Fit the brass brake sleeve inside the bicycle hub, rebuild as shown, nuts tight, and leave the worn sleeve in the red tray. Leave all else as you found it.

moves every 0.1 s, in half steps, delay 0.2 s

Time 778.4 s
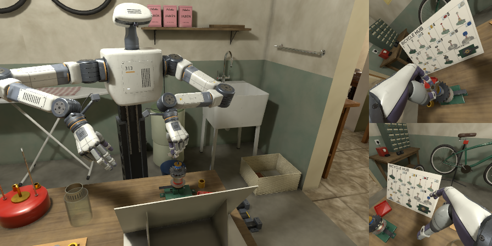C524 R435607414554582518532500405096t515489624i524602626m506605625r490540566l479539559e323554454 L484626452500600500450500586007t515469624i516439625m506455563r490457556l478458551e542583514

L434596509500496500500e443556482
L451608508500496500500e451558496
L459614506500496500500t501492498i502509497e454558503
L461612507t501491498i502510497r500500499l501499499e455556505
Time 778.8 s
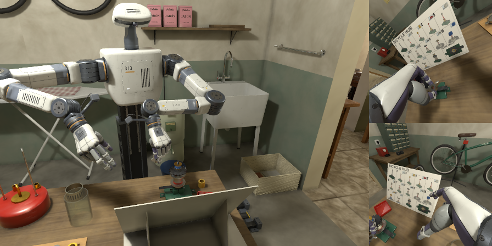C524 R435607413554582518532500405096t515489624i524602626m506605625r490540566l479539559e323554454 L468640454500600500447500585007t515469624i515439625m506456564r490458558l478459552e530593509

L459610506500498500500t501489497i502512496m500499499e452554506
L462608505500498500500t501488497i501512496e451550508
L470586503t502486496i502514496r500499499l500500499e460538508
L482566503m500500499e473528507
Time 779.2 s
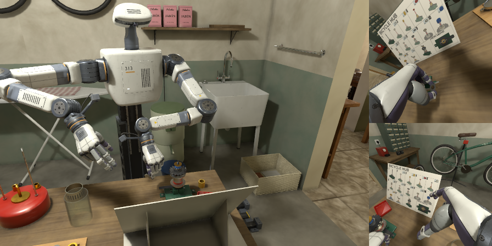C524 R435607413554582518532500405096t515489624i524602626m506605625r490540566l479539559e323554454 L460662455500600501446500584006t515469624i516440625m507455564r490458557l478458552e521604510

L490546501499498502500i502514495e482520506
L497536501t501490497i501510496r500500499e490514505
L500520500t501496499i501505498
Lt500496499i500504499m500501502r500501502l501501502
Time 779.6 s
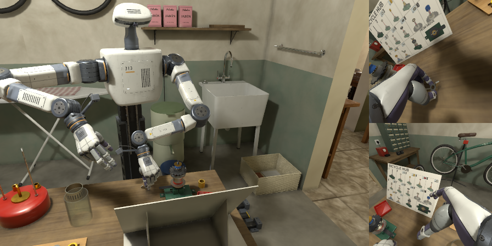C524 R435607413554582518532500405096t515489624i524602626m506605625r490540566l479539559e323554454 L457674455500600500445500583006t515469624i516441625m507455563r490457556l478458551e517608512

Lt501494499i501505499m500501503r500501503
Lt501491498i501508498r500501502
Lt501489497i501509497m500499500r500500499l500499500
Lt501495499i501505499m500500499r500500499l500500499
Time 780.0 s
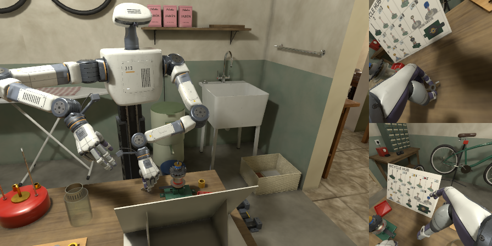C524 R435607414554582518532500405096t515489624i524602626m506605625r490540566l479539559e323554454 L457675455500600500445500583007t515470624i516440625m507456565r490458558l479459553e516608512

L500502500t500501500i500499500
L500498500t500503500i500497500
L500496500t500504500i500495500
L502482501t500508500i499490500m500500502r500500502l500500502
L502462501t500505500m500500504r500500504l501502503
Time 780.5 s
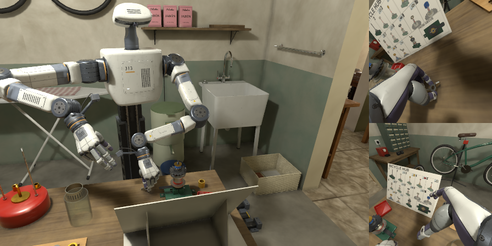C524 R435607413554582518532500405096t515489624i524602626m506605625r490540566l479539559e323554454 L457675455500600500445500583010t515472625i516438625m507456564r490458557l478459552e516608512

L500458500r500501503l501501505
L500474500i500499500m500500506r500500502l500501503
Lm500500502r500500502l500500502
Lm500500502r500500502l500500502
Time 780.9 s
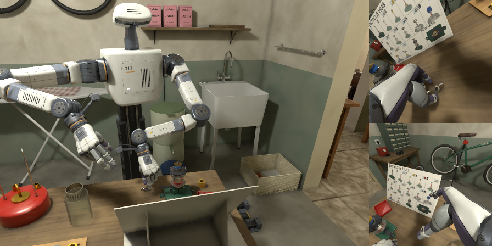C524 R435607413554582518532500405096t515489624i524602626m506605625r490540566l479539559e323554454 L457669455499600500445500583019t515477624i515429625m507456568r490459561l479461556e518606511

Lm499500502
Lr500500502
Lt500503501i500495501
Lt500514502i499483502m500500502r500501501
Lt500526500i500473500r500501501l500500501
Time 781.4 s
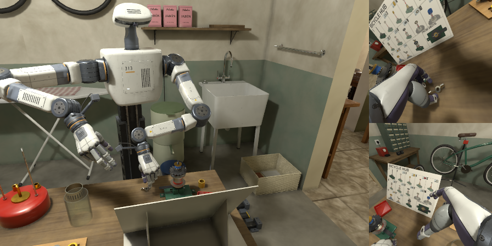C524 R435607413554582518532500405096t515489624i524602626m506605625r490540566l479539559e323554454 L457669455500600500445500583020t515478625i515429626m506457572r490459564l478461558e518606511

Lt500530498i500472497r500501501
Lt501522497i501481497m500500501r500500502
hold
Lt500504499
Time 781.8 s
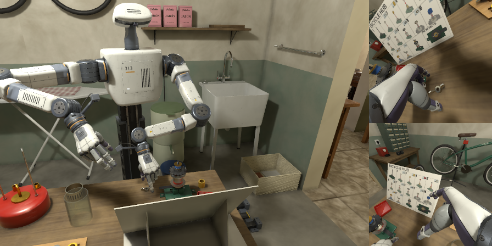C524 R435607413554582518532500405096t515489624i524602626m506605625r490540566l479539559e323554454 L457669455500600500445500583067t515509624i515397625m506457574r490460565l478461559e518606511

hold
L503496499t500495501i500505501
L513476498t500487501i500512501
L525452497500498500500t500487501i500512500e526474495
L539424493500496500500t500490500e541460494
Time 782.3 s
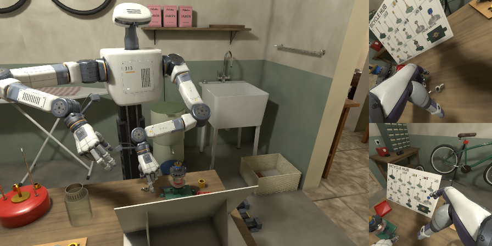C524 R435607413554582518532500405096t515489624i524602626m506605625r490540566l479539559e323554454 L457668455500600500445500583067t515510624i515400626m506457574r490459566l478461559e519606511

L548406494500494500500t500494497i500509489e548452494
L554398493t500491491i500512482
L557398495500496500500t500488483i500511484
L565404493501494498500t500490485i500502493
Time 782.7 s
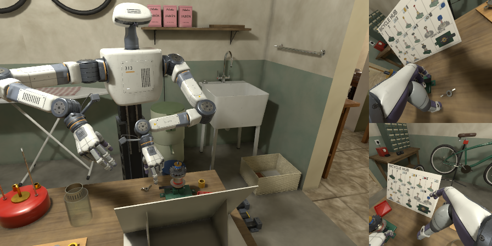C524 R435607413554582518532500405096t515489624i524602626m506605625r490540566l479539559e323554454 L465653454499600500442500582045t516495623i515416620m506457574r490459566l478461559e527598510

L577420493501494498500t500497494i500499500e555450517
L593448489500494500500t499495501i501507497m500500499r500500499e562458533
L603474488500496500500t500498499i500503499m500499500r500501500e564466546
L585504491500496500500t500492497i501507498m500500499r500500499e549484543
